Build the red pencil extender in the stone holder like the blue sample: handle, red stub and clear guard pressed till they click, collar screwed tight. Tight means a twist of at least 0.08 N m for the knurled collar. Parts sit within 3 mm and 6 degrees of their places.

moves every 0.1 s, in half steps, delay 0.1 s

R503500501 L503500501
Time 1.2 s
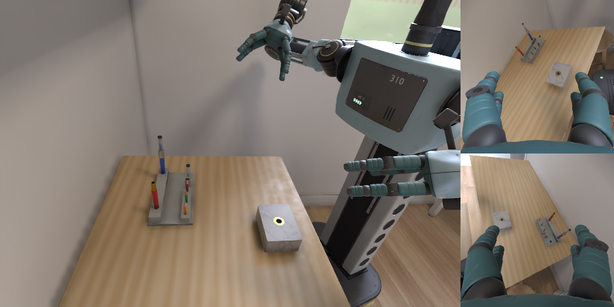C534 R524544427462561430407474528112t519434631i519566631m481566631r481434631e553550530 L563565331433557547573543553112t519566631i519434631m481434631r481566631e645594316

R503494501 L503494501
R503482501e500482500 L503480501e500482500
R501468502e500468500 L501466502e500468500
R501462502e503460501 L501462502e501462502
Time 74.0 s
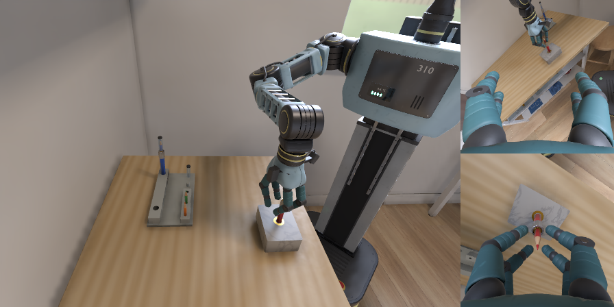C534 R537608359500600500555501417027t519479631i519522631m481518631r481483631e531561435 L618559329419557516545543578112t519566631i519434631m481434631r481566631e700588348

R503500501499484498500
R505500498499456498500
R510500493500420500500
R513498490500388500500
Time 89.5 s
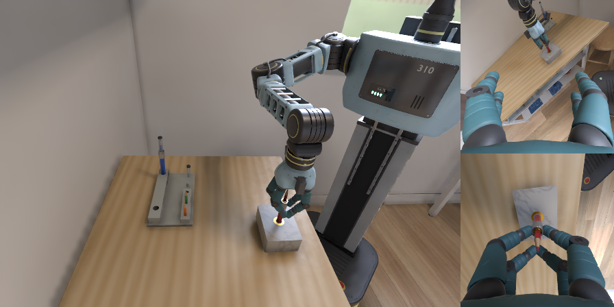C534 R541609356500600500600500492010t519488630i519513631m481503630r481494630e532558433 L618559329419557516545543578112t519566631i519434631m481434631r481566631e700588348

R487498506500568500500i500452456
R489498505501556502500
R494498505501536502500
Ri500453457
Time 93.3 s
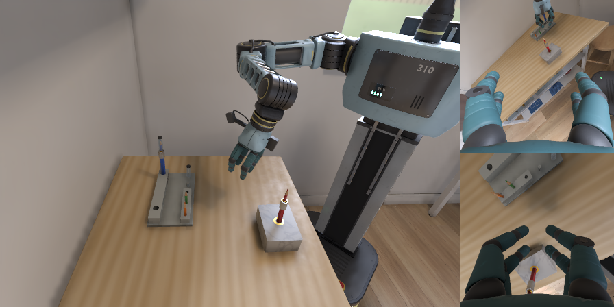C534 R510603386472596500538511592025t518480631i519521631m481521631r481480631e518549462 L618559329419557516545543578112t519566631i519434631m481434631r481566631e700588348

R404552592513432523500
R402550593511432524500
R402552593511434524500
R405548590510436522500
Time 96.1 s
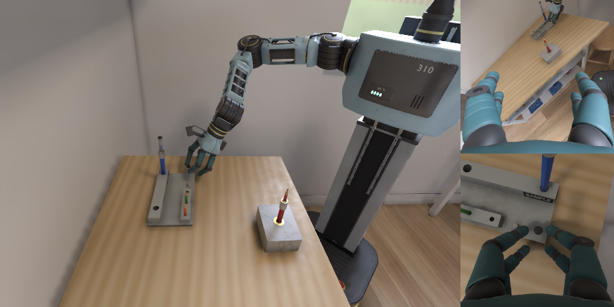C534 R479628413455587483464500593025t518480631i519521631m481521631r481480631e522551492 L618559329419557516545543578112t519566631i519434631m481434631r481566631e700588348

hold
Rt501505500i500495500m500495500r500505500
hold
Rt500505500i500495500
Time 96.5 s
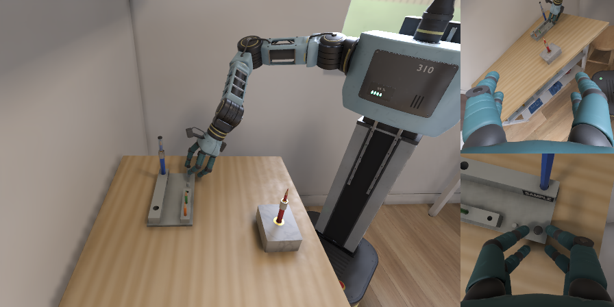C534 R479629413455587482464500593019t519483631i519518631m481518631r481483631e522552491 L618559329419557516545543578112t519566631i519434631m481434631r481566631e700588348

Rt500505500i500494500m500495500r500505500
Rt500505500i500495500m500495500r500505500
Rt500505500i500495500
Rt500500499i500499500m500495500r500505500
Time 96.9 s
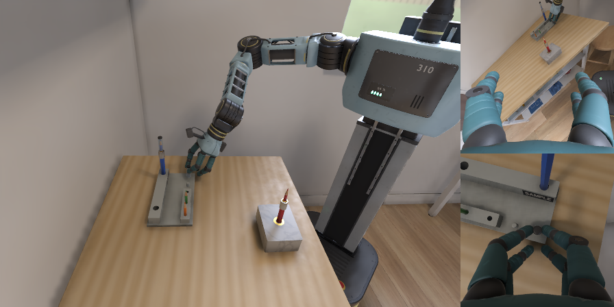C534 R479629413455587482464500593010t519488632i519514632m481513631r481488631e522552492 L618559329419557516545543578112t519566631i519434631m481434631r481566631e700588348

Rt500499499m500495500r500505500
Rm500495500
Rm500495500r500505500
Ri500498499m500497500r500502500
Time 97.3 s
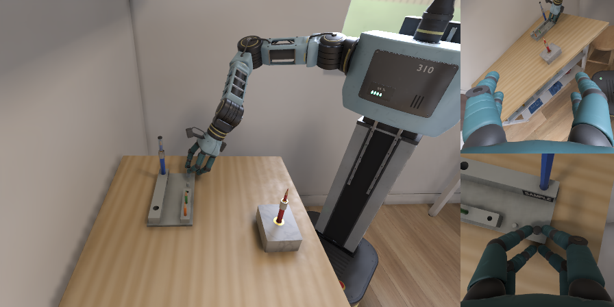C534 R479629413455587483464500593011t519486631i519514632m481507631r481492631e522552492 L618559329419557516545543578112t519566631i519434631m481434631r481566631e700588348

Rt500503499i500493497m500496498r500504498
Rt500506497i500488495m500492495r500509495
Rt500507497i500487495m500490494r500510494
Rt500507497m500491495r500509495
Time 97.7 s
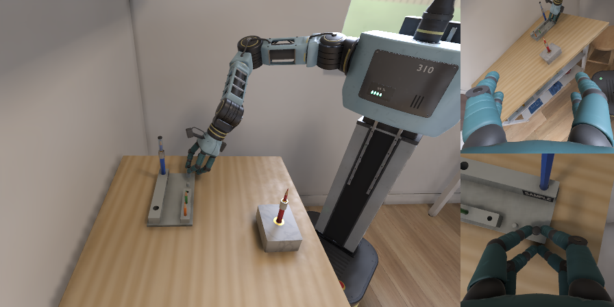C534 R479629413455587483464500593008t519487630i519512631m481506630r481494630e522552492 L618559329419557516545543578112t519566631i519434631m481434631r481566631e700588348

Rt500507498i500489496
hold
hold
R503480501
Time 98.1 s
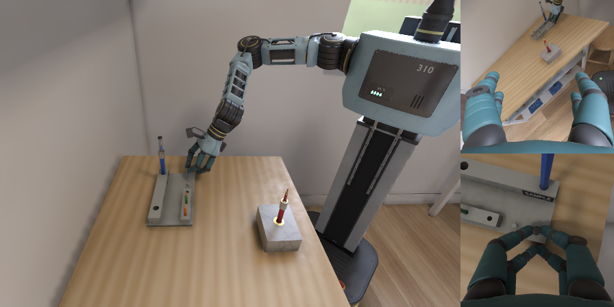C534 R479629413455587483464500593008t519488630i519512631m481506630r481494630e522552492 L618559329419557516545543578112t519566631i519434631m481434631r481566631e700588348

R503458501
R506432499
R515416493500496500500
R540418477500488500500
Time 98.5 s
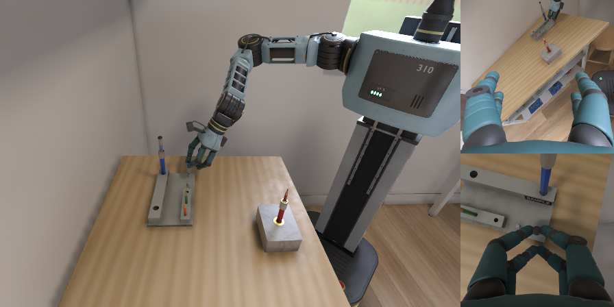C534 R480620413454587482464500593008t519488630i519512631m481506630r481494630e522549494 L618559329419557516545543578112t519566631i519434631m481434631r481566631e700588348

R566430461500480500500
R586442448500476500500
R596452441500472500500
R598456440500472500500
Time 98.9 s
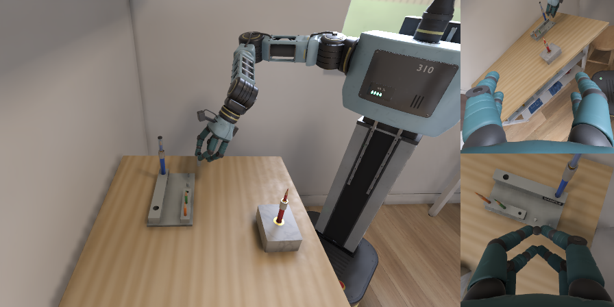C534 R492609405457587477453500588008t519488630i519512631m481506630r481494630e522548493 L618559329419557516545543578112t519566631i519434631m481434631r481566631e700588348

R598458440500470500500e488490464
R600458439500470500500e487492457
R600456439500470500500e487490451
R600456439500470500500
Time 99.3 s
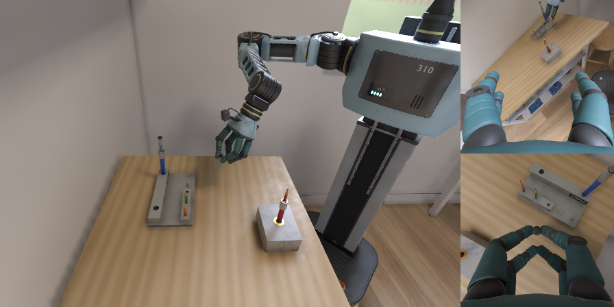C534 R508603395461587470439500579008t519488630i519512631m481506630r481494630e520546487 L618559329419557516545543578112t519566631i519434631m481434631r481566631e700588348

R598456440499470498500
R597458438499470498500
R597458438499470498500
R598458440500472500500
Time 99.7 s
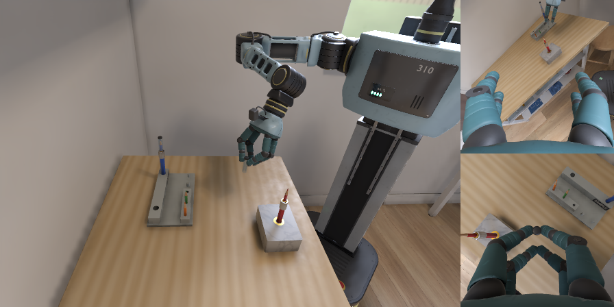C534 R524596384467587464427500568008t519488630i519512631m481506630r481494630e518546477 L618559329419557516545543578112t519566631i519434631m481434631r481566631e700588348

R598456440500472500500
R593458443500472500500
R585462446500474500500
R569470458499478498500
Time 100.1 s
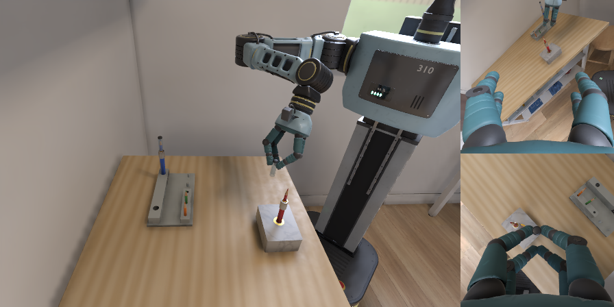C534 R539589374472587460417499556008t519488630i519512631m481506630r481494630e518544464 L618559329419557516545543578112t519566631i519434631m481434631r481566631e700588348

R552476470499484498500
R532486483
hold
hold
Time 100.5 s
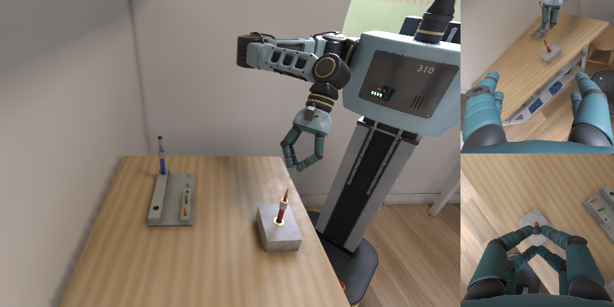C534 R546586370476587458413500550008t519488630i519512631m481506630r481494630e519543458 L618559329419557516545543578112t519566631i519434631m481434631r481566631e700588348

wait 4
R499500503
hold
hold
R491504491
R486510478502500499500
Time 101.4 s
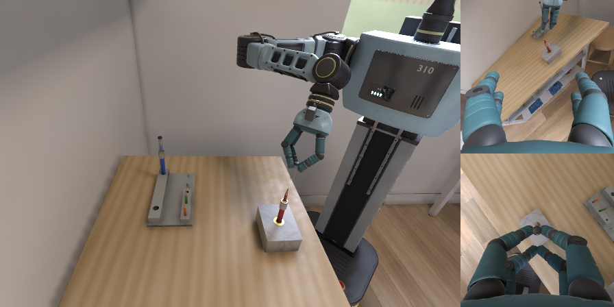C534 R546586370476587458413500550008t519488630i519512631m481506630r481494630e519544458 L618559329419557516545543578112t519566631i519434631m481434631r481566631e700588348

R484516474
R486520478502500499500
R491524489
R496526495
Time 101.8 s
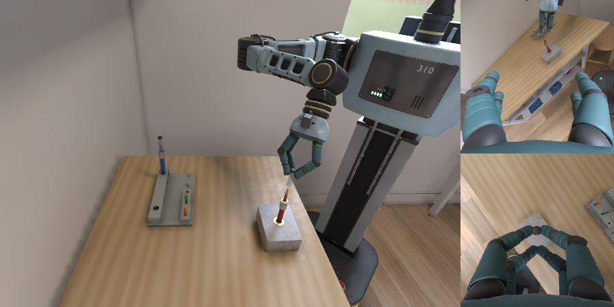C534 R543590365477588459413500550008t519488630i519512631m481506630r481494630e519545455 L618559329419557516545543578112t519566631i519434631m481434631r481566631e700588348

R498532501
R501538502
R501540502500500500500
R501538502
